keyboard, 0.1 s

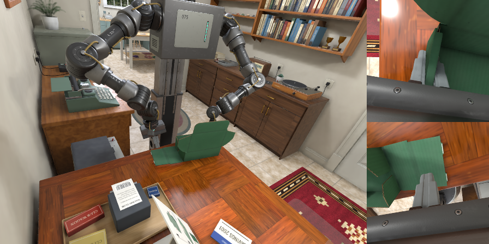R -57 584 717, 25 97 2, -90 24 -35, 0. L 269 646 809, 20 84 -51, -93 0 -36, 9. Base. Camera 668, 7 52 85, 99 -13 0

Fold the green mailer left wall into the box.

L> x9
